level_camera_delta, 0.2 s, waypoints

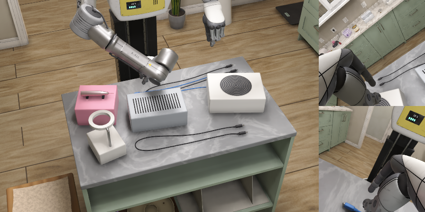R -104 1256 1484, -28 96 3, -30 -11 95, 7, tips 16 34 134, 17 67 135, 6 47 80, -11 44 71. L 171 1018 1421, 0 100 0, -29 0 96, 6, tips 16 -34 134, 17 -67 136, 7 -47 80, -11 -43 71. Base. Camera 1338, -2 69 72, 100 3 0

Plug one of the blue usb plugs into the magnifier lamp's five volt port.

R500522500500500499501t500499501i500501500m500500500r500500501 L500500500500500500501t500500500i500499500m500500500r500500500 B500500500
